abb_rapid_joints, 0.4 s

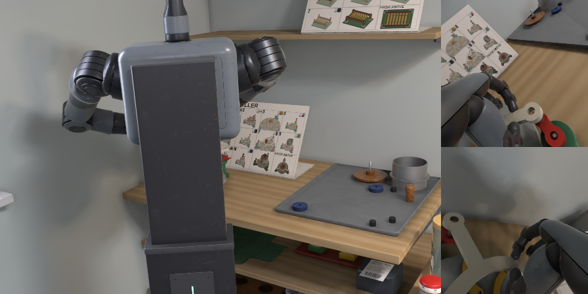R joints 74 20 -105 59 50 -27 74, 696 36 913, -1 9 -100, 96 29 1, 3, tips 17 34 108, 25 61 109, 6 45 64, -14 43 56. L joints 48 38 -75 97 48 -38 20, 527 -37 910, -5 -5 -100, -56 83 -2, 4, tips 17 -32 107, 25 -61 109, 6 -45 64, -13 -42 57. Torso joints 797. Base. Camera -1278 -102 1530, 96 1 -29, -1 -100 -7
T_ROB_R: MoveAbsJ [74.2,20.0,-105.2,59.1,50.4,-26.9,74.2], vmax, fine, tool0;
T_ROB_R: g_MoveTo 2.6;
T_ROB_R: Set_thumb [16.7,33.8,107.6];
T_ROB_R: Set_index [25.2,60.9,109.5];
T_ROB_R: Set_middle [5.6,44.8,63.7];
T_ROB_R: Set_ring [-13.6,43.1,56.0];
T_ROB_L: MoveAbsJ [47.6,37.9,-75.4,97.0,48.1,-38.2,19.7], vmax, fine, tool0;
T_ROB_L: g_MoveTo 4.1;
T_ROB_L: Set_thumb [16.6,-32.1,107.3];
T_ROB_L: Set_index [25.2,-60.7,109.0];
T_ROB_L: Set_middle [5.6,-44.8,63.9];
T_ROB_L: Set_ring [-13.5,-42.2,56.8];
Set_torso [796.7];
Set_base [0.0,0.0,0.0];

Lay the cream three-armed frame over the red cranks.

T_ROB_R: MoveAbsJ [72.9,19.0,-105.0,57.3,49.5,-26.2,74.2], vmax, fine, tool0;
T_ROB_R: g_MoveTo 0.0;
T_ROB_R: Set_thumb [20.4,44.7,102.4];
T_ROB_R: Set_index [24.2,47.8,101.5];
T_ROB_R: Set_middle [5.6,44.9,63.7];
T_ROB_R: Set_ring [-13.5,43.1,55.9];
T_ROB_L: MoveAbsJ [47.1,37.1,-75.8,95.5,47.8,-37.3,19.2], vmax, fine, tool0;
T_ROB_L: g_MoveTo 0.0;
T_ROB_L: Set_thumb [18.8,-44.0,102.1];
T_ROB_L: Set_index [24.2,-48.8,101.9];
T_ROB_L: Set_ring [-13.5,-43.2,56.8];
